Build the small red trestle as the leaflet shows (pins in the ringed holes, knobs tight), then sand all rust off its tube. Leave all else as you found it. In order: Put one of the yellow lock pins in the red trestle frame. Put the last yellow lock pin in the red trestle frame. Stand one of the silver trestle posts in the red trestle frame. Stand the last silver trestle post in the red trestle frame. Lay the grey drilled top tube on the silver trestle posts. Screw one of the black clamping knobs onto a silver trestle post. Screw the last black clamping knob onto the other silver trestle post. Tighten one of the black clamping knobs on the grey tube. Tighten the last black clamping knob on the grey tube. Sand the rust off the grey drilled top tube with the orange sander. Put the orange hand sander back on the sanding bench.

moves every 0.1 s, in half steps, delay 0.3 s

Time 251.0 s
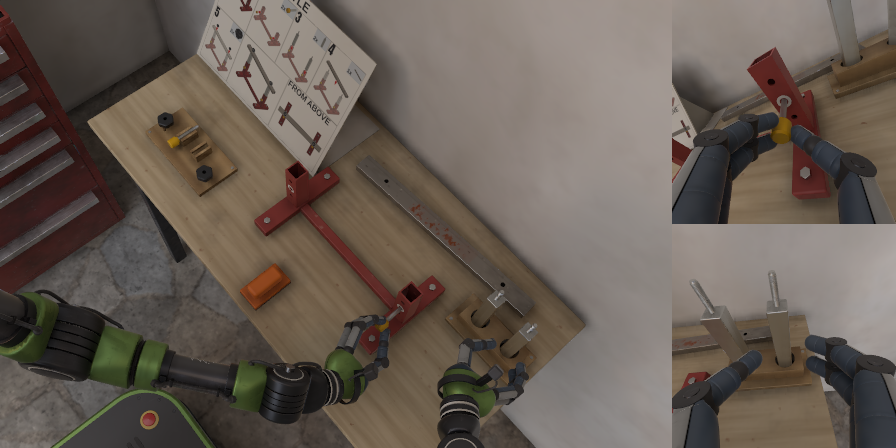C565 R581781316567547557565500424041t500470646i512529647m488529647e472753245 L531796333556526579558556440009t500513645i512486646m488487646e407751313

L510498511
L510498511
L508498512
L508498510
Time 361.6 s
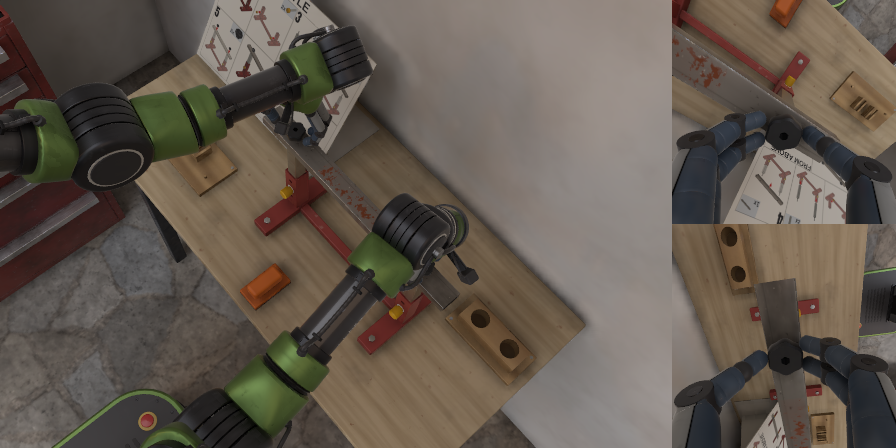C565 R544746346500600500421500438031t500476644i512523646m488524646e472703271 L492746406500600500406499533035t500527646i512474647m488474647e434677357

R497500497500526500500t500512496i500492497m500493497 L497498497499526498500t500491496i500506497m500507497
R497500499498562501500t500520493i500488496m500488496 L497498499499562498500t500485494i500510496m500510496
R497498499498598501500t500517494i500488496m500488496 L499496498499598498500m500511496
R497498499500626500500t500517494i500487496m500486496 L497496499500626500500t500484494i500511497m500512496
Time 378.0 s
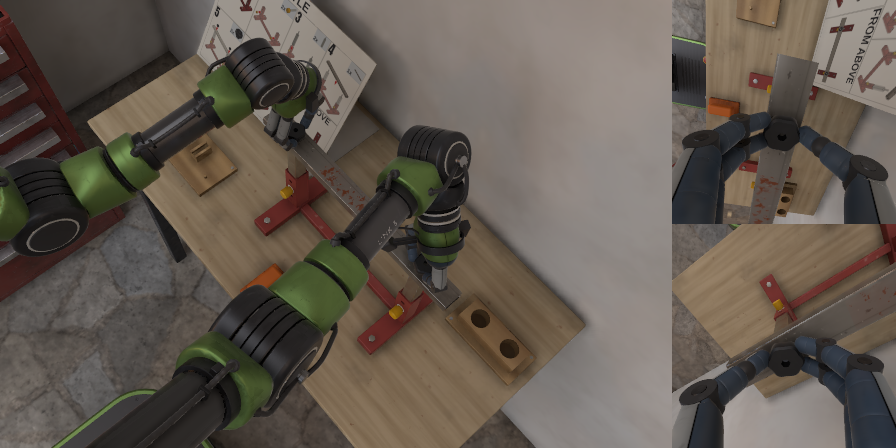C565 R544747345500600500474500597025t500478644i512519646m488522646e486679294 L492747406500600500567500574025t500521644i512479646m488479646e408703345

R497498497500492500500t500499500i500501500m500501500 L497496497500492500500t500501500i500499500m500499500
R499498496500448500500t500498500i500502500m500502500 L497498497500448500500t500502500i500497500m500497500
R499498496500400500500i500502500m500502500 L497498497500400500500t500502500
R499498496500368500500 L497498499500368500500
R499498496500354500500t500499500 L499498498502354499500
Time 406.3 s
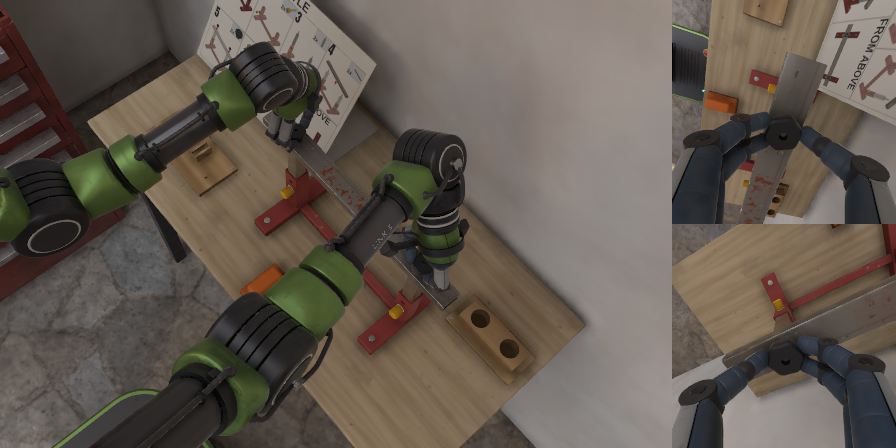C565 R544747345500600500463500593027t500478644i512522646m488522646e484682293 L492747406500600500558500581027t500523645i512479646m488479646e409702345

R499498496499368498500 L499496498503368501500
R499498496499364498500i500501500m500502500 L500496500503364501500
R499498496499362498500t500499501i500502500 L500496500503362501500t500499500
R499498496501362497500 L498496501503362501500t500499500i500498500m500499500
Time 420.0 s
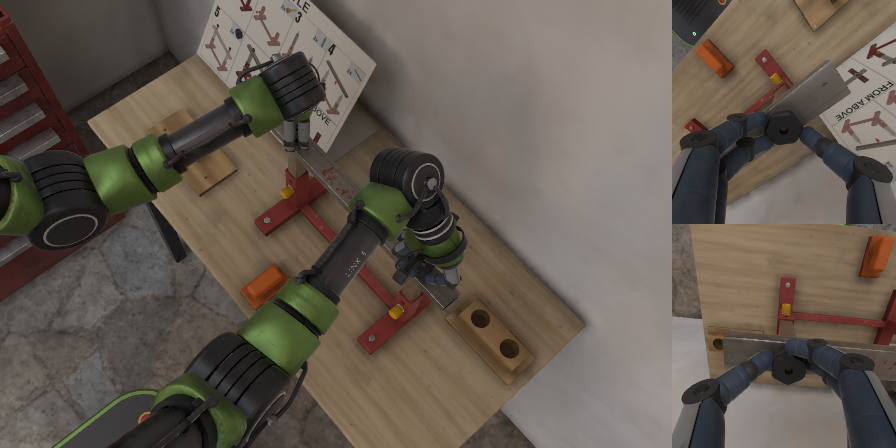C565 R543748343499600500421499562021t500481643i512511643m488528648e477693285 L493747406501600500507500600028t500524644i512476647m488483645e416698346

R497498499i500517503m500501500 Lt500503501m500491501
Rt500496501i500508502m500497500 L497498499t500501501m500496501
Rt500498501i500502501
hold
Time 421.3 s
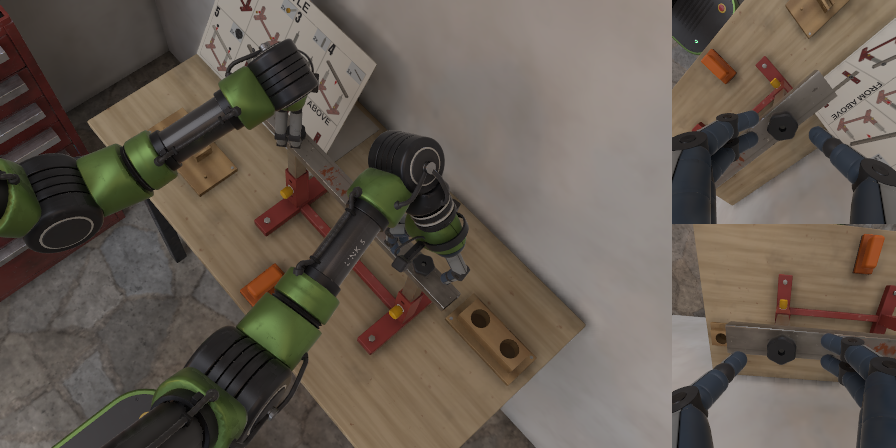C565 R540737346500600500422500562080t500451645i512548647m488548647e475693286 L488738407500600500510500599049t500534645i512467646m488467647e412701345

R370492521506418500500 L353484496
R372496523506414500500 L353486496
R372496523507412502500 L357488496
R372496523509412501500 L368488497
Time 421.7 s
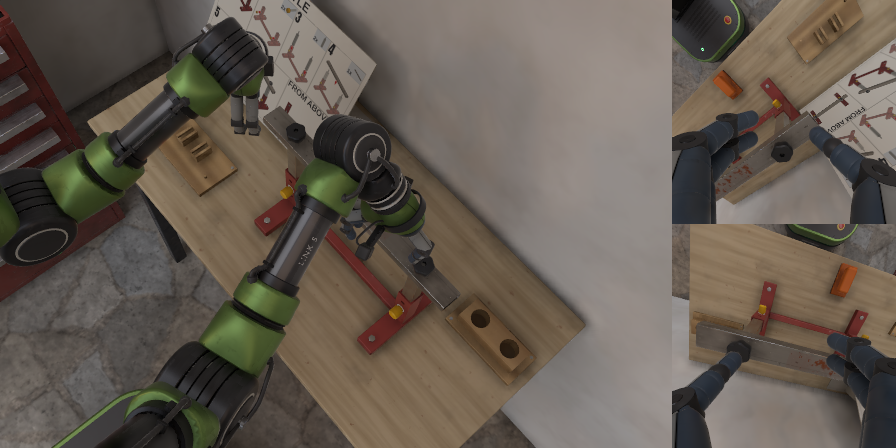C565 R522733350500600502407499537083t500449645i512550647m488550647e464701281 L468731407501600500507500600049t500534645i512467646m488467647e399708341

R372496523509412501500 L391490495
R374496522509412501500 L416492497
R378496521507416502500 L448496497
R386496520506420500500
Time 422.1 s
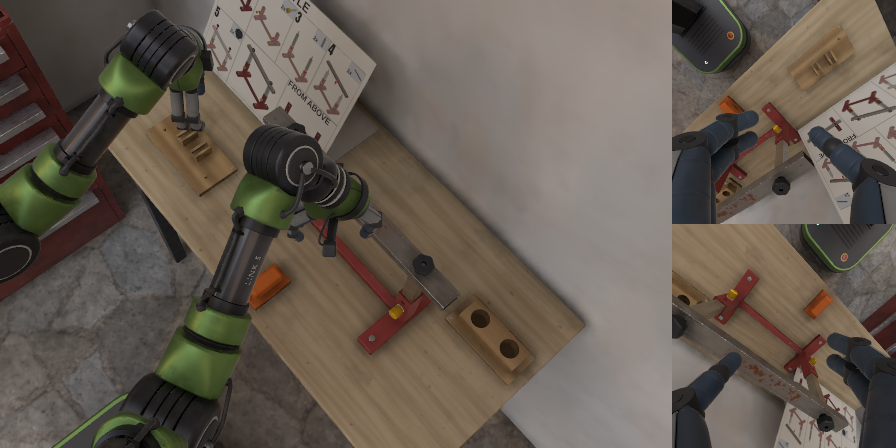C565 R502732354498600505400498491083t500449645i512550647m488550647e455707273 L447730407501600500507500600049t500534645i512467646m488467647e387713336

R404496516506434500500 L490498497
R426496513506450500500
R453498506504470501500
R477498501503484501500
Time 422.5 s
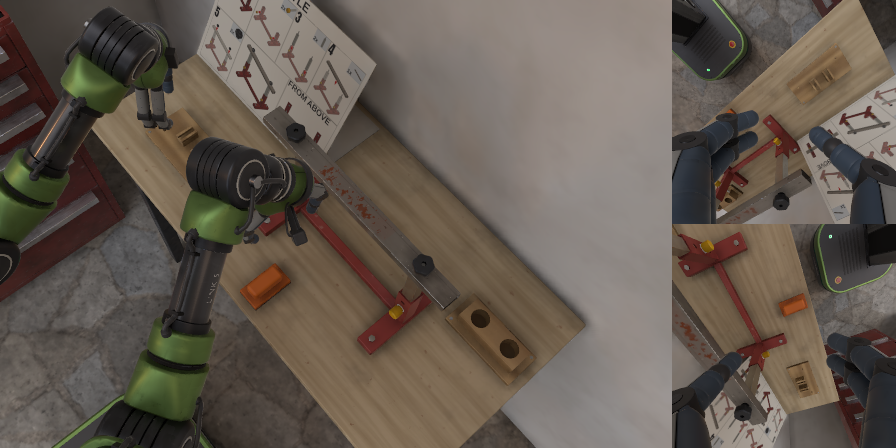C565 R484732358495600507414499449083t500449645i512550647m488550647e449710268 L438729407500600500507500600049t500534645i512467646m488467647e383714335

hold
hold
hold
hold
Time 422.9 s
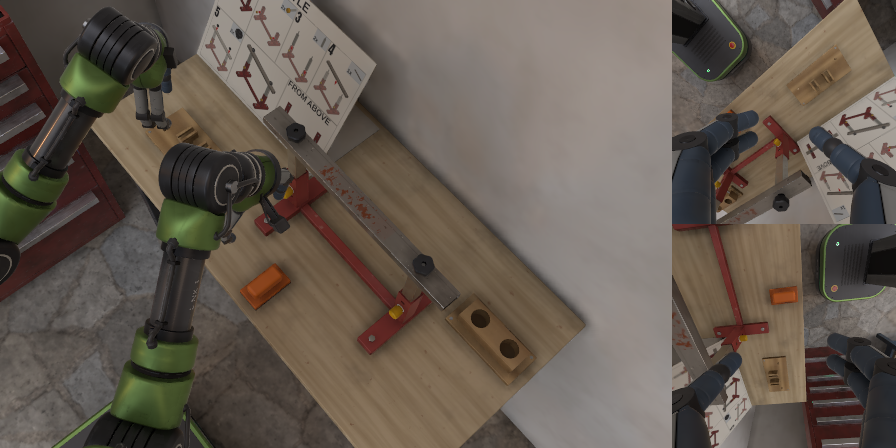C565 R476732360494600508424500435083t500449645i512550647m488550647e448711267 L438729407500600500507500600049t500534645i512467646m488467647e383714335

R499516496
R499536496
R501568496
R501594496
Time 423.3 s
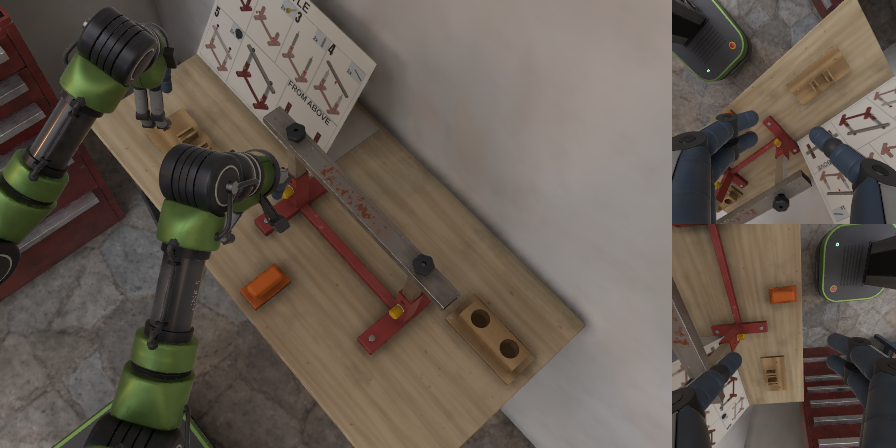C565 R476732360493599508425500434083t500449645i512550647m488550647e448711267 L438729407500600500507500600049t500534645i512467646m488467647e383714335

R502616495
R501630496
R501638496
R501640496
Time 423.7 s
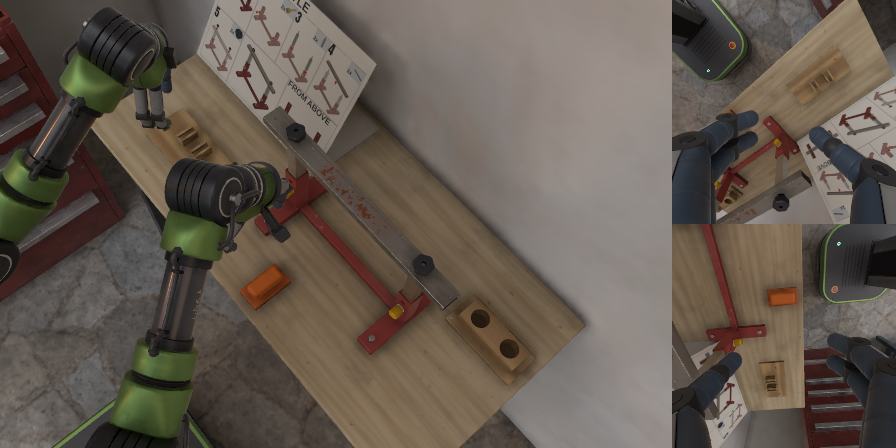C565 R476744360493599508425500434083t500449645i512550647m488550647e447712263 L438729407500600500507500600049t500534645i512467646m488467647e383714335

R499640496
R499638496
R499632496
R499622496
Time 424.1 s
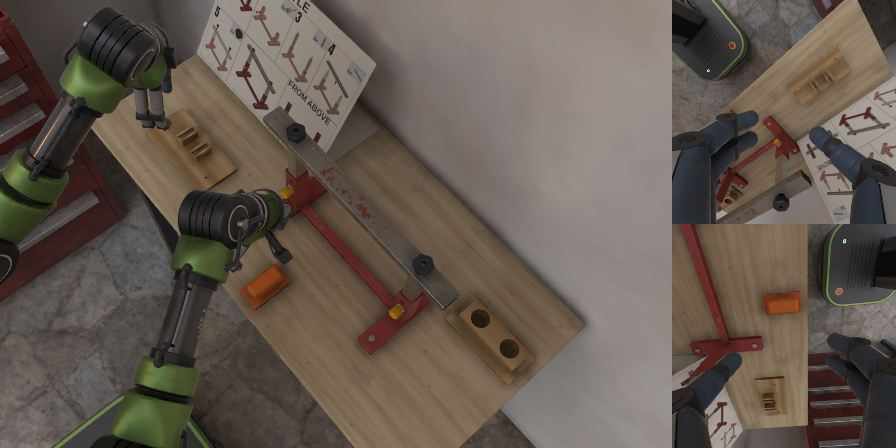C565 R477766360493600507425500434083t500449645i512550647m488550647e446713260 L438729407500600500507500600049t500534645i512467646m488467647e383714335

R499600496
R499576496
R499546498
R499522498
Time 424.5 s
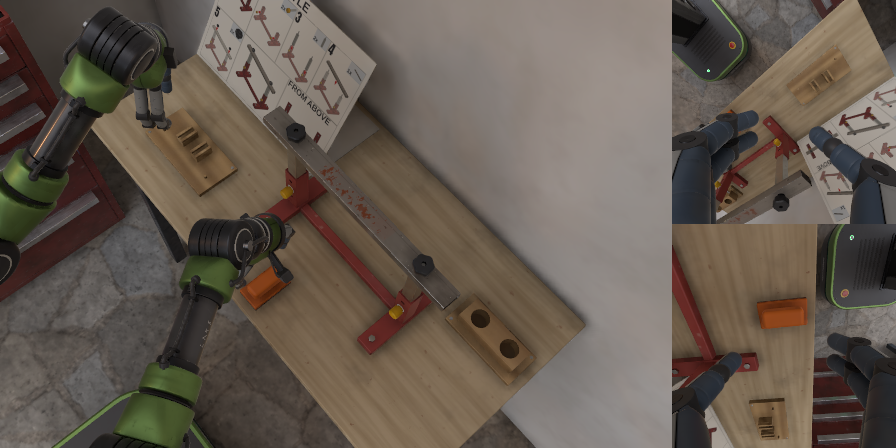C565 R477785360493599507425500434083t500449645i512550647m488550647e446712261 L438729407500600500507500600049t500534645i512467646m488467647e383714335

hold
hold
hold
R501520496
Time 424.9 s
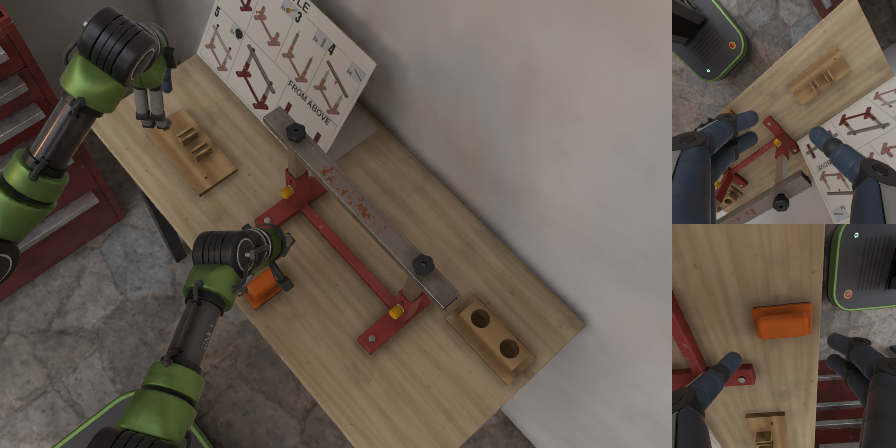C565 R476791360493599508425500434083t500449645i512550647m488550647e447712263 L438729407500600500507500600049t500534645i512467646m488467647e383714335

R503542497
R503568497
R503582497
R501580496
R501568496
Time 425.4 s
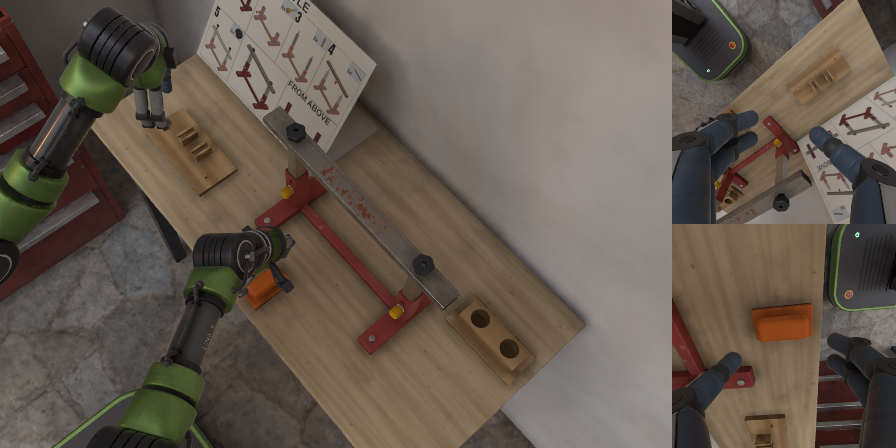C565 R477795359493599508425500434083t500449645i512550647m488550647e447711265 L438729407500600500507500600049t500534645i512467646m488467647e383714335

R499544496
hold
hold
hold
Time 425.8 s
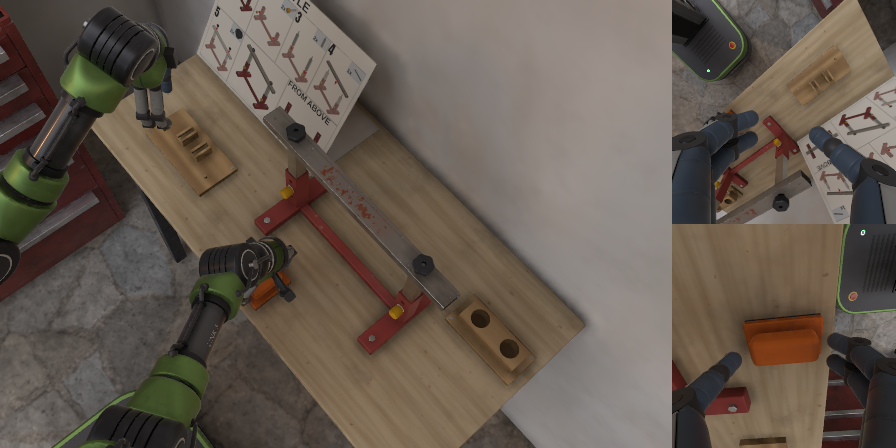C565 R477807359493599508425500434083t500449645i512550647m488550647e449709271 L438729407500600500507500600049t500534645i512467646m488467647e383714335

hold
hold
hold
hold
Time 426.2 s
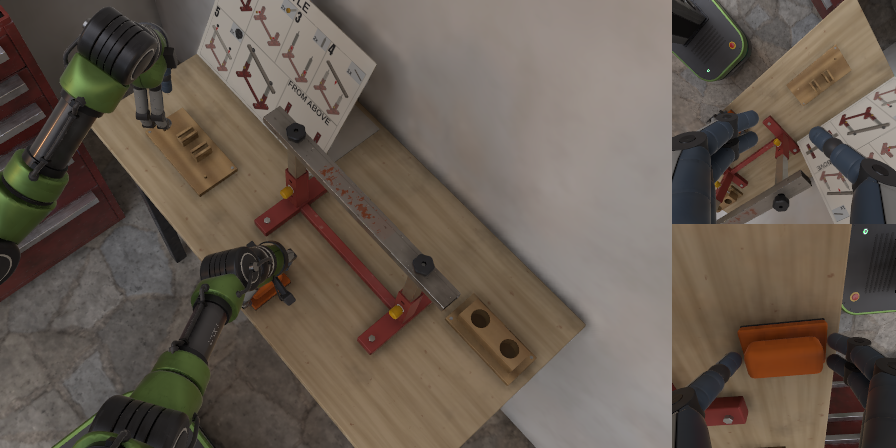C565 R477809359493599508425500434083t500449645i512550647m488550647e449709271 L438729407500600500507500600049t500534645i512467646m488467647e383714334

R502498499
hold
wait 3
Rt500505500i500495500m500496500
hold
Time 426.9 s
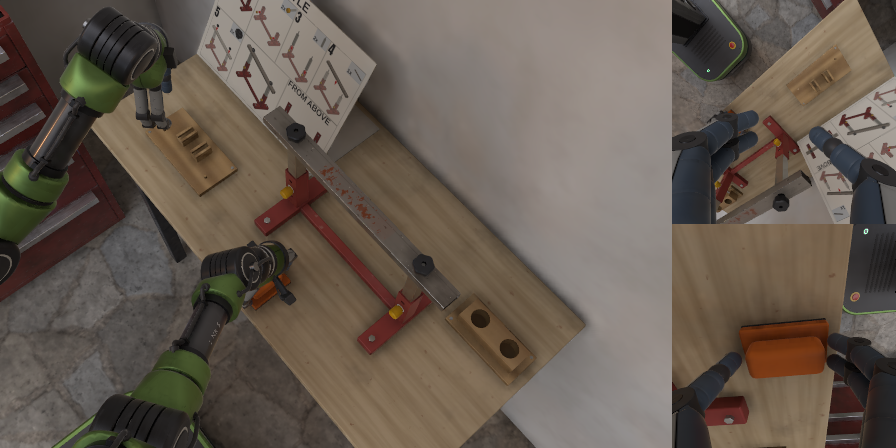C565 R477809359493599508425500434083t500449645i512550647m488550647e449708272 L438729407500600500507500600049t500534645i512467646m488467647e383714335

Rt500505500i500495500m500496500
Rt500505500i500495500m500495500
Rt500505500i500495500
Rt500505500i500501500m500495500
Rt500505500i500502500m500495500
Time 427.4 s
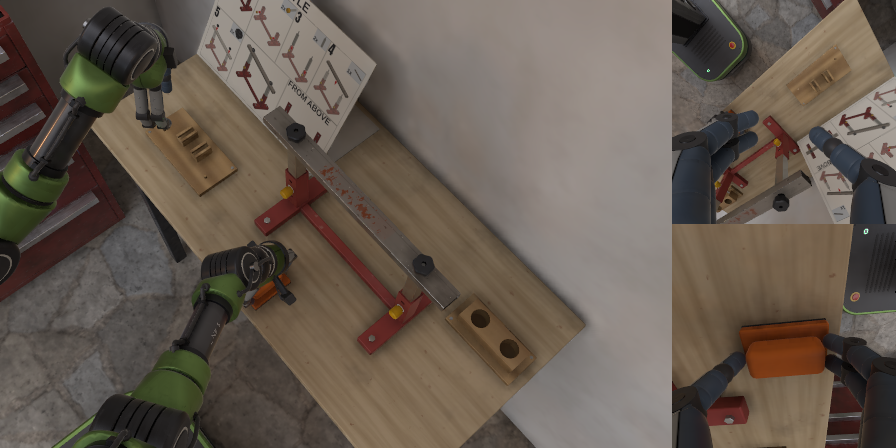C565 R477809359493599508425500434073t500455645i512545647m488545647e449708272 L438729407500600500507500600049t500534645i512467646m488467647e383714335

Rt500501500i500499500m500500499
Rt500511498i500490499m500491499
Rt500523496i500480498m500482498
Rt500532492i500475496m500474496
hold
R501488497t500532491i500474495m500473495
R501466497
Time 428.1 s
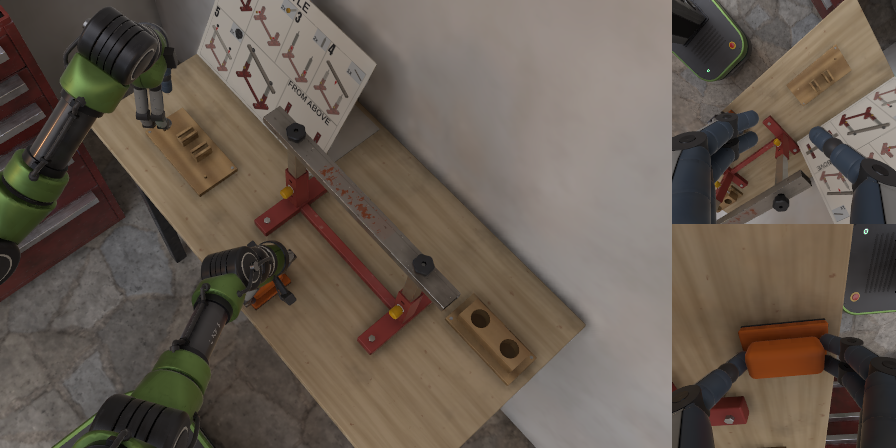C565 R477809359493599508425500434063t500461645i512542646m488542646e449708272 L438729407500600500507500600049t500534645i512467646m488467647e383714335

R501434497
R499398496
R499370496
R499352496
R499344496
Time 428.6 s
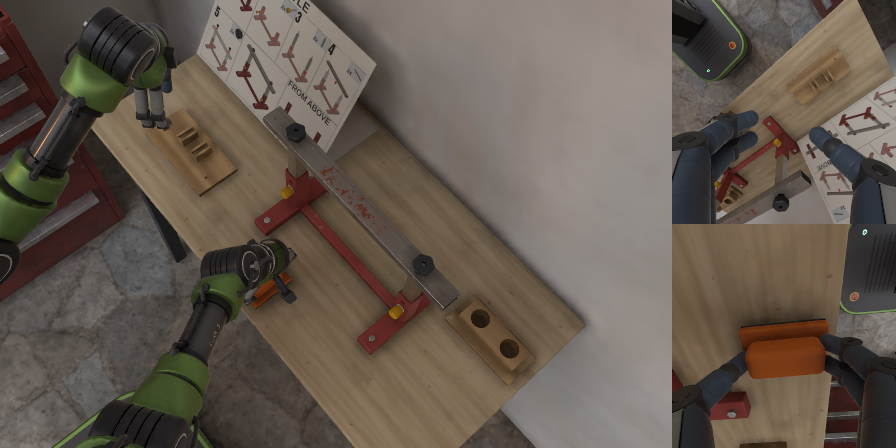C565 R478803359493599508425500434063t500461645i512542646m488542646e448711267 L438729407500600499507501600049t500534645i512467646m488467647e383714335

R499340496
R499346496499506503500
R499358496498520501500
R499372498500536500500 L499498498
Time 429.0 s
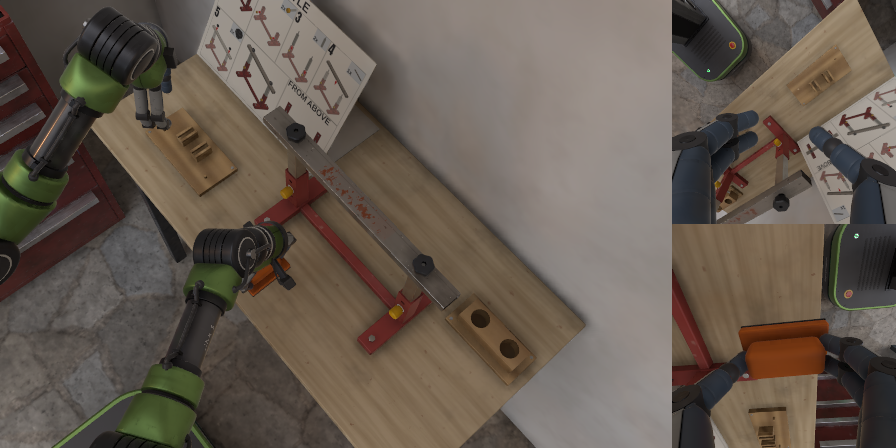C565 R478782359494599508425501434063t500461645i512542646m488542646e446713260 L438729407500600499507500600049t500534645i512467646m488467647e383714335

R497382499500546500500
R498386501500552500500
R500388500500554500500
R506392506500556500500
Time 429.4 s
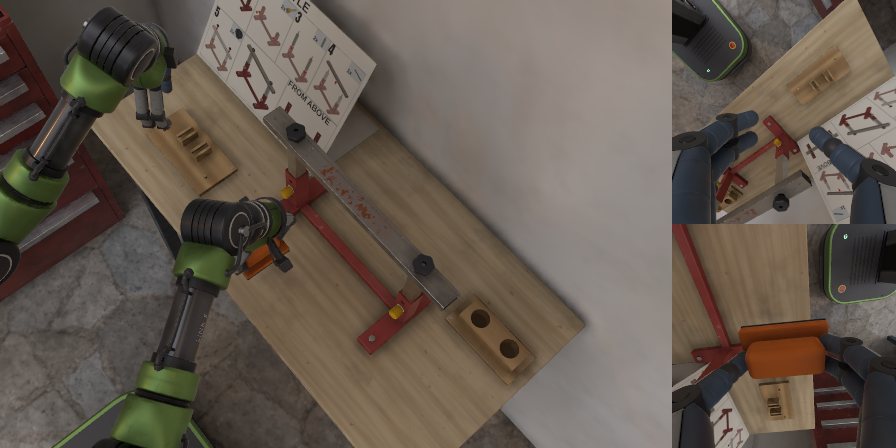C565 R478760359494599509418500443063t500461645i512542646m488542646e446713260 L438729407500600500507500600049t500534645i512467646m488467647e383714335

R517396518500556500500
R528410533498556501500
R543426551498556501500
R556448563498556501500
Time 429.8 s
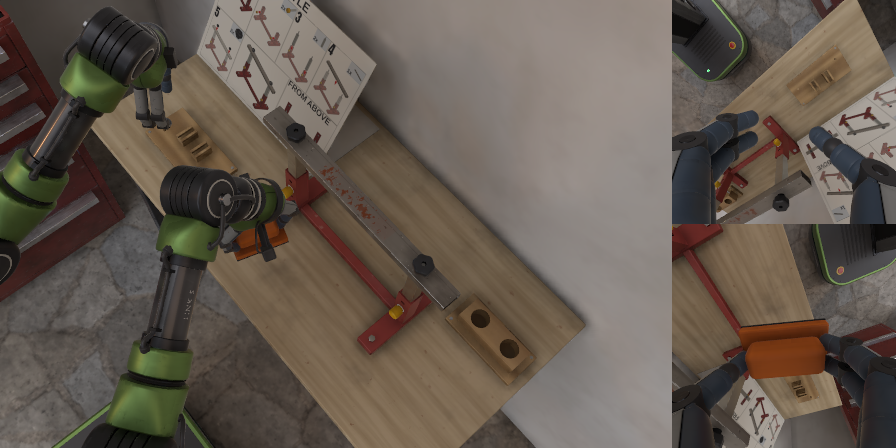C565 R478744359497599511405500468063t500461645i512542646m488542646e446710267 L438729407500600500507500600049t500534645i512467646m488467647e383714335

R563468572500556500500
R566482575500556500500
R568490576500556500500
R569496578499556498500
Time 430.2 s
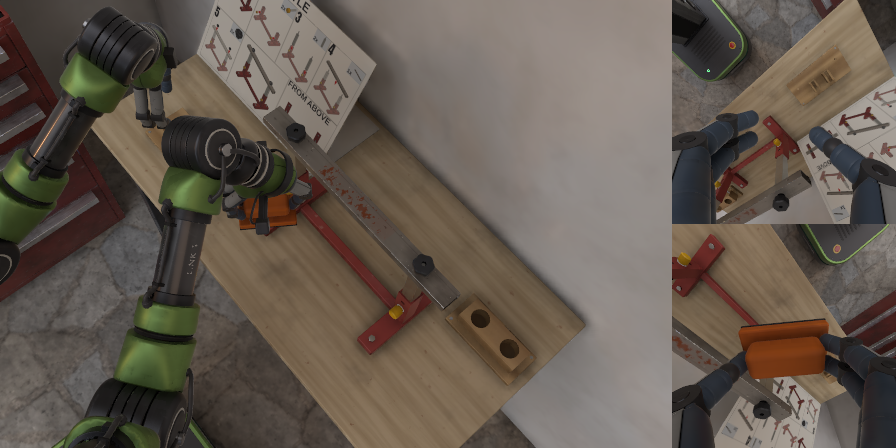C565 R484733367499599510400499497063t500461645i512542646m488542646e450703282 L438729407500600500507500600049t500534645i512467646m488467647e383714335

R569502578499554498500
R566516575501548497500
R561540566502536499500
R546558548502524499500
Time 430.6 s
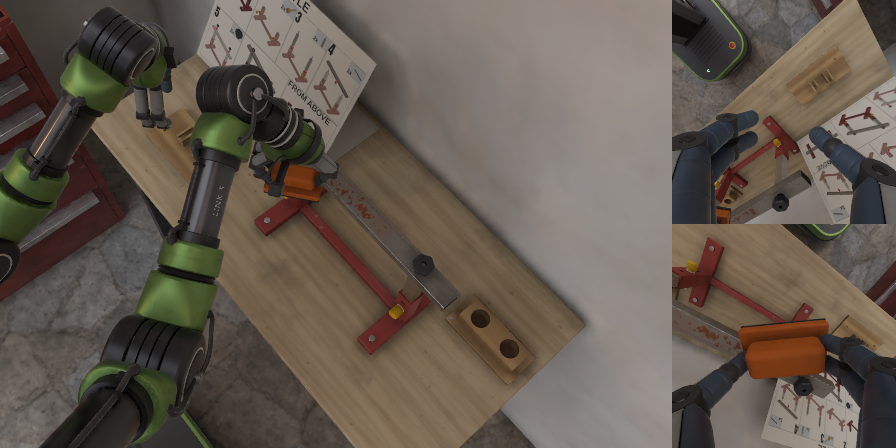C565 R495732380502600510404499526063t500461645i512542646m488542646e456690298 L438729407500600500507500600049t500534645i512467646m488467647e383714334

R528564526
R511554507
hold
hold
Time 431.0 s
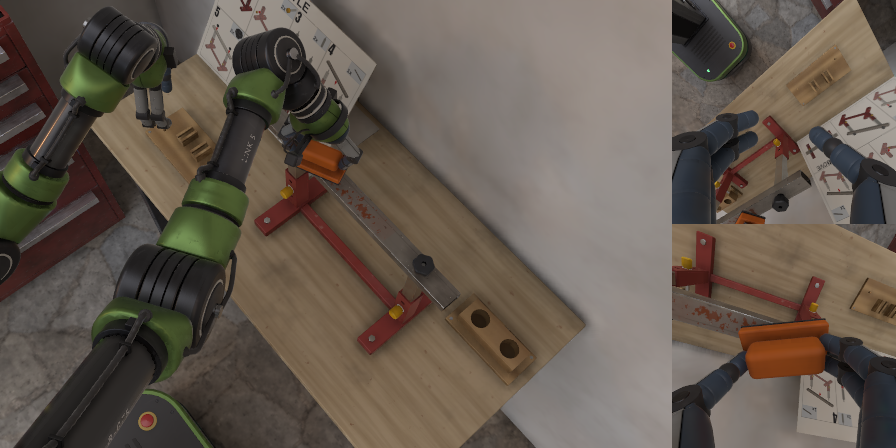C565 R504738390504600509410500545063t500461645i512542646m488542646e462674311 L438729407500600500507500600049t500534645i512467646m488467647e383714334

hold
hold
hold
R501498496
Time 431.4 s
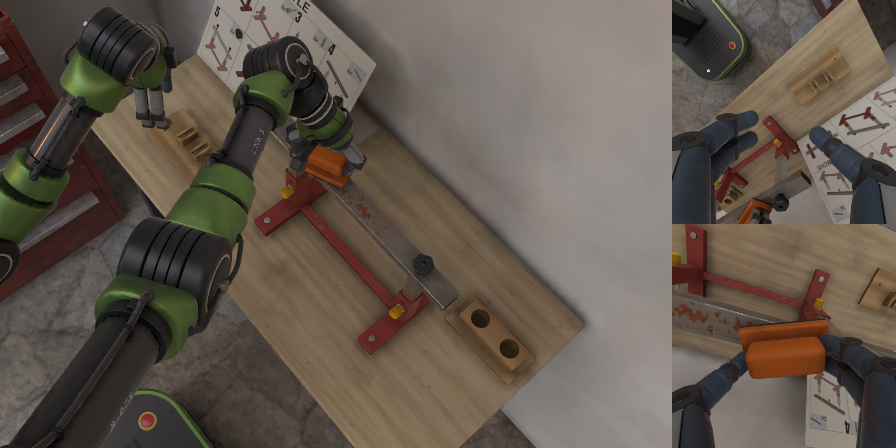C565 R505744391505599509411500546063t500461645i512542646m488542646e462672312 L438729407500600500507500600049t500534645i512467646m488467647e383714334

R505500490
R516506480
R532510459
R553514433498500501500
R574516409
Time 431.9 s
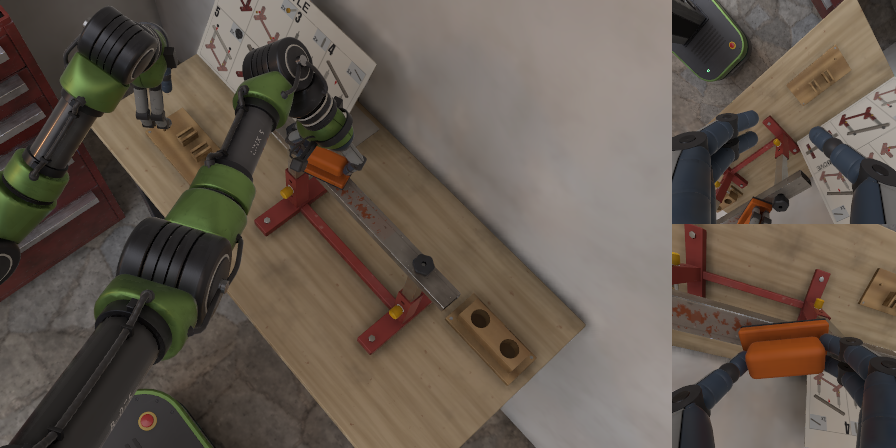C565 R505744391505599509411500546063t500461645i512542646m488542646e463672311 L438729407500600499507501600049t500534645i512467646m488467647e383714334

R591514388
R598512380
R596512380
R584512393
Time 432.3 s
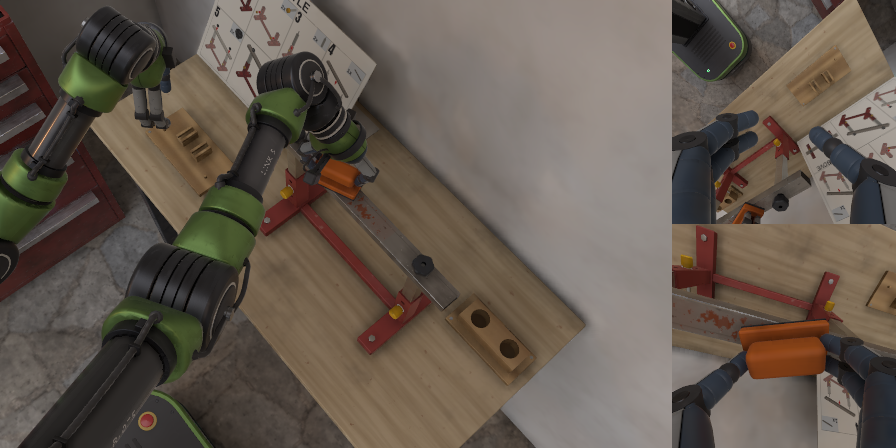C565 R513745382504599510411499546063t500462644i512542646m488542646e466683302 L438729407500600499507500600049t500534645i512467646m488467647e383714334

R564512415
R537510447
R508510480
R480510515
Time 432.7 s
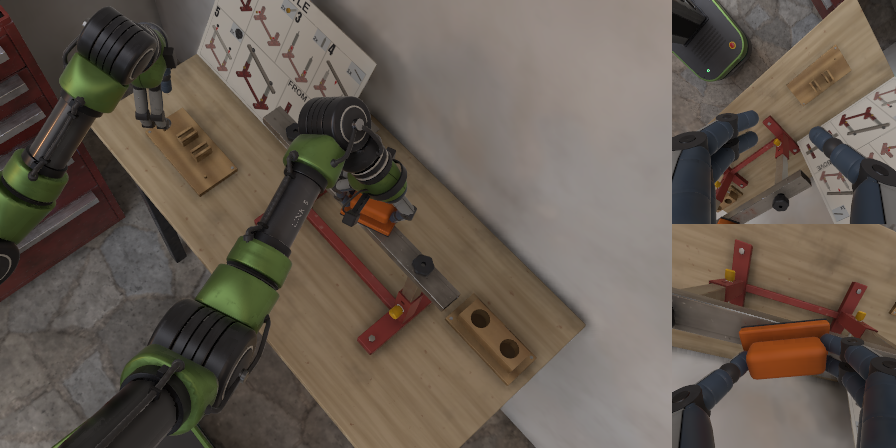C565 R527745366504599510411499546063t500462644i512542646m488542646e470692291 L438729407500600500507500600049t500534645i512467646m488467647e383714335

R451510549
R425510579
R405510600
R396510610
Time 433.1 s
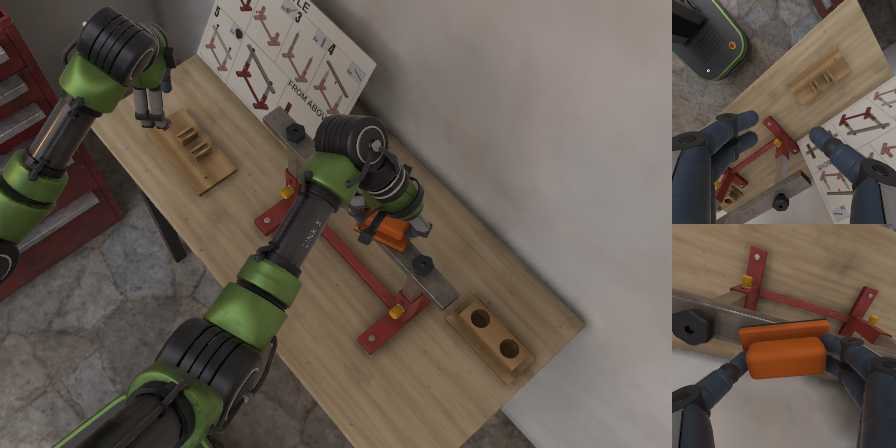C565 R529745363504599509411499546063t500461644i512542646m488542646e470692291 L438729407500600500507500600049t500534645i512467646m488467647e383714335

R396510610
R408510595
R427510572
hold
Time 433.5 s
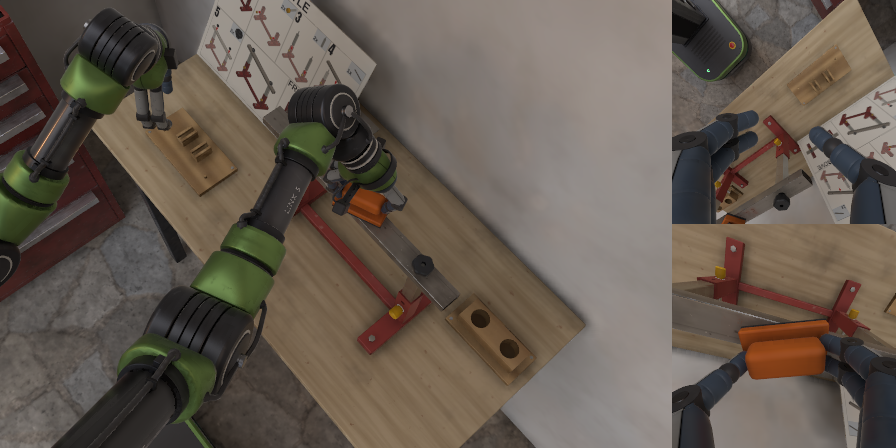C565 R517745378504600509411500546063t500461644i512542646m488542646e466682303 L438729406500600500507500600049t500534645i512467646m488467647e383714335

R483510506
R515510469
R544508438
R570508408
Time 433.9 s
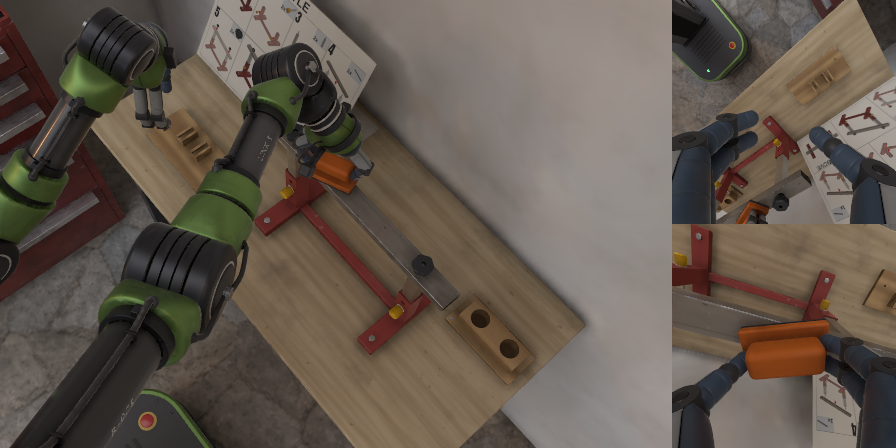C565 R507745390504600509411500546063t500461644i512542646m488542646e464671312 L438729407500600500507500600049t500534645i512467646m488467647e383714335

R590508387
R597510378
R596510378
R582510394
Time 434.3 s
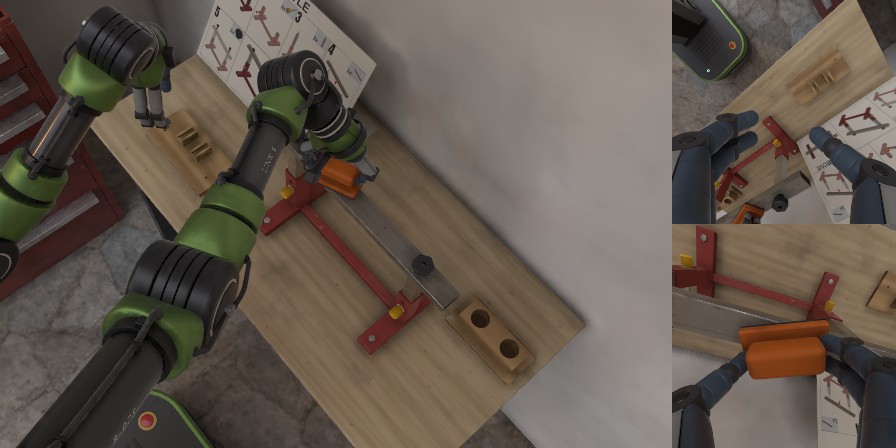C565 R513745383504599509411499546063t500461644i512542646m488542646e466683302 L438729407500600499507501600049t500534645i512467646m488467647e383714335

R562510417
hold
R509510482
R479510518
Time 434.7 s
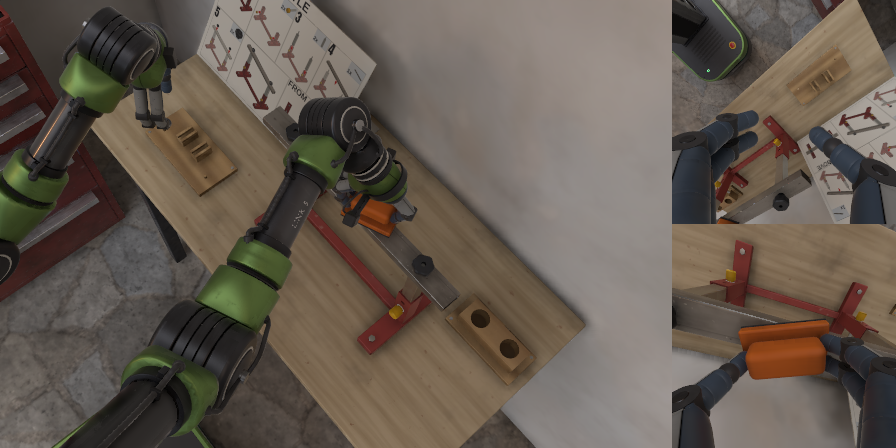C565 R527745366504599510411499546063t500461644i512542646m488542646e470692291 L438729407500600500507500600049t500534645i512467646m488467647e383714335

R451510549
R425510579
R405510600
R396510610
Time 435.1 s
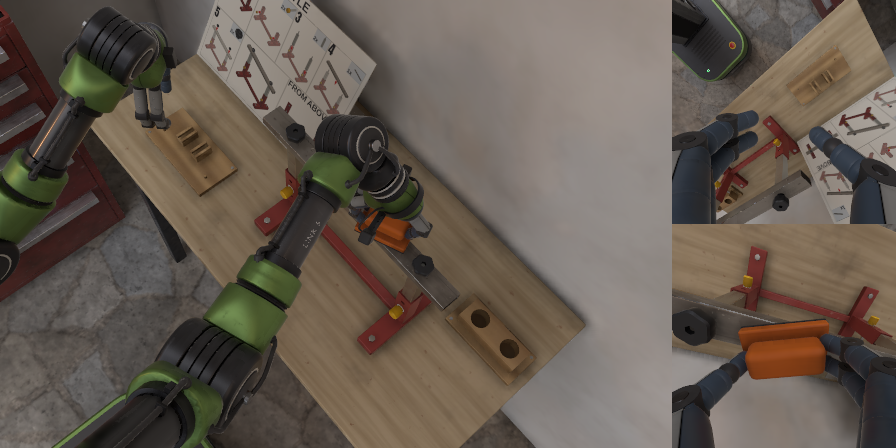C565 R529745364504599509411499546063t500461644i512542646m488542646e470692291 L438729407500600500507500600049t500534645i512467646m488467647e383714335

R396510610
R410508594
R427508572
hold
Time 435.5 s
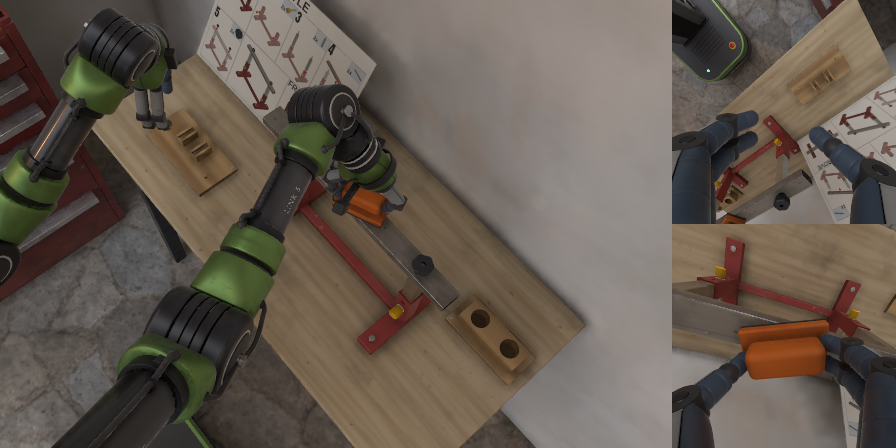C565 R517745378504600509411500546063t500461644i512542646m488542646e466682303 L438729406500600500507500600049t500534645i512467646m488467647e383714335

R483510506
R515510469
R544510438
R570510408
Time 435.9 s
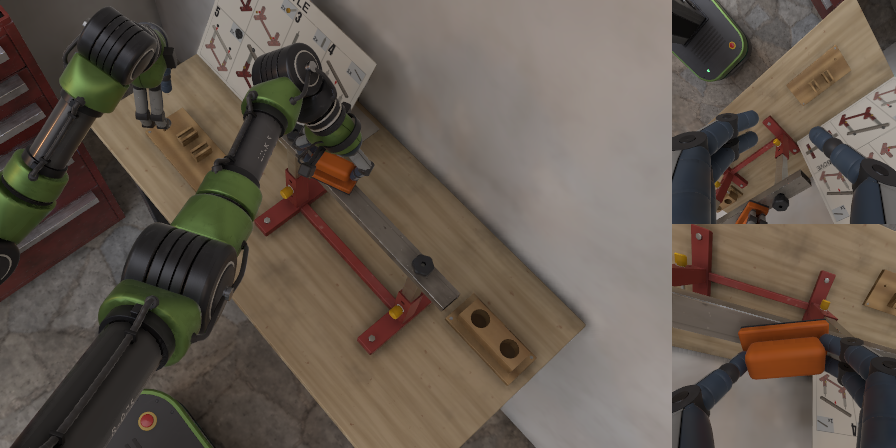C565 R507745390504600509411500546063t500461644i512541646m488542646e464671312 L438729407500600500507500600049t500534645i512467646m488467647e383714335

R590510387
R597510378
R596510378
R582510395
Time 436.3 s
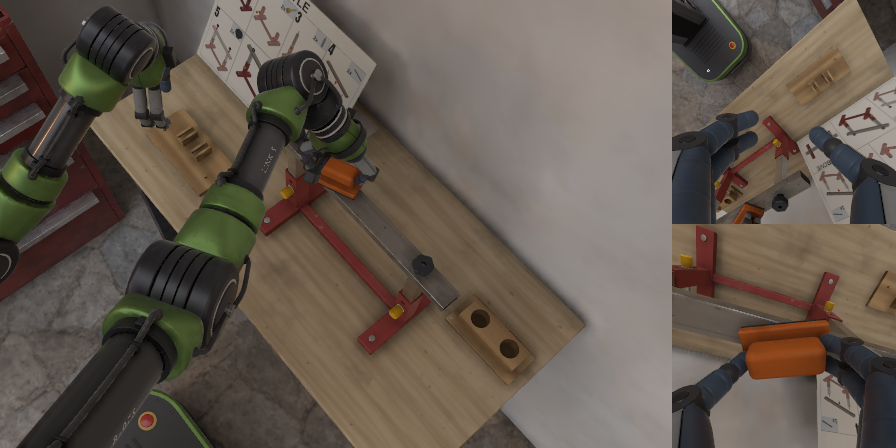C565 R513745383504599509411499546063t500461644i512542646m488542646e466683302 L438729407500600499507501600049t500534645i512467646m488467647e383714335

R564510417
R537510449
R509510482
R478510516
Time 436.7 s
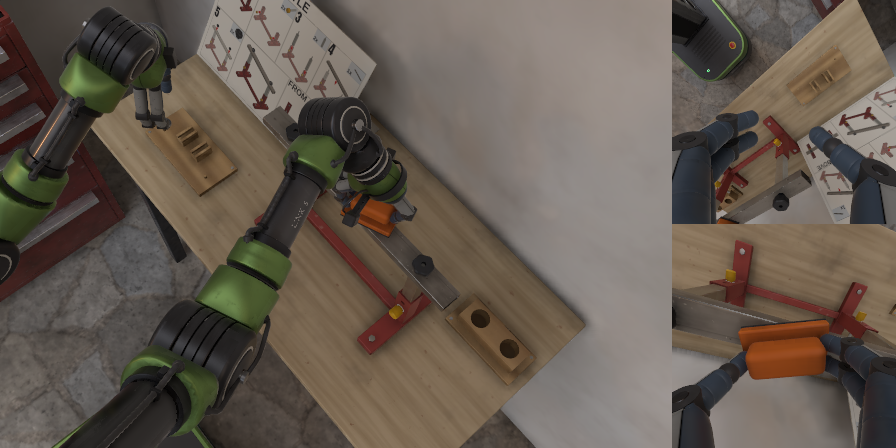C565 R527745366504599510411499546063t500461644i512542646m488542646e470692291 L438729407500600500507500600049t500534645i512467646m488467647e383714335

R451510549
R425510579
R405510600
R396510610
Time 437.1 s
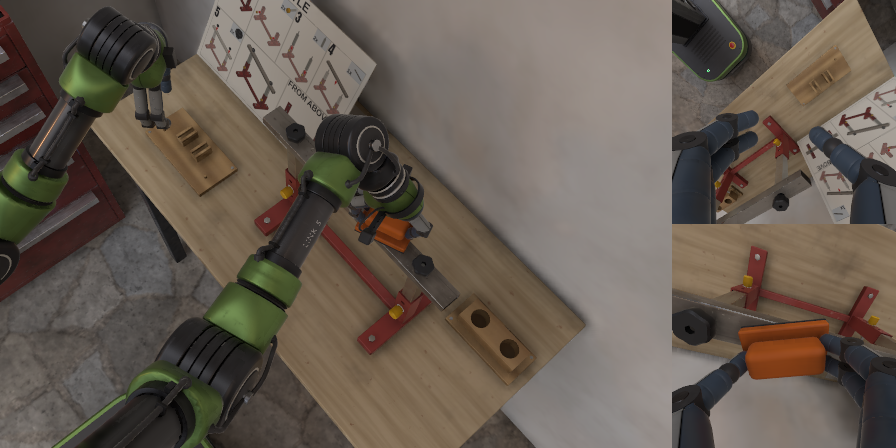C565 R529745364504599509411499546063t500461644i512542646m488542646e470692291 L438729407500600500507500600049t500534645i512467646m488467647e383714335

R396510610
R407510593
R427510572
R450510545
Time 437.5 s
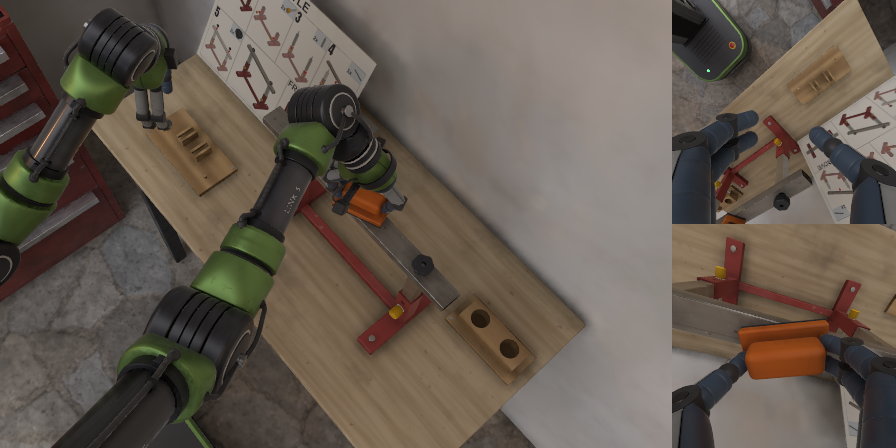C565 R517745378504600509411500546063t500461644i512542646m488542646e466682303 L438729406500600500507500600049t500534645i512467646m488467647e383714335

R469510521
hold
hold
hold
